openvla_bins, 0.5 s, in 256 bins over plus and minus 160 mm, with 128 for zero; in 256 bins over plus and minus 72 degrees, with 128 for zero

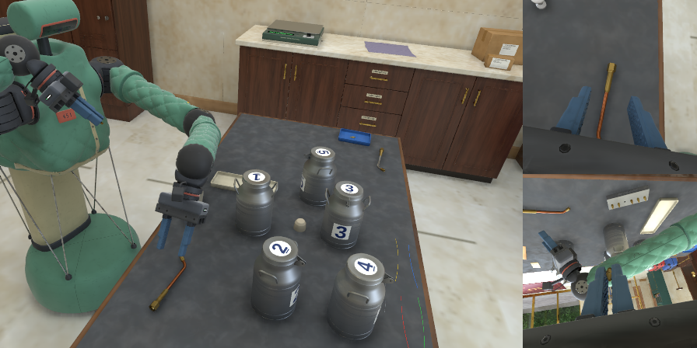R -407 -137 938, 65 61 45, -7 -54 84, 7. L -211 173 893, -26 97 -2, -93 -24 26, 46. Base. Camera 1563, 7 -84 -54

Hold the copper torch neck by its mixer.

128 128 128 128 128 128 0 108 197 131 128 128 128 83 128 128 128
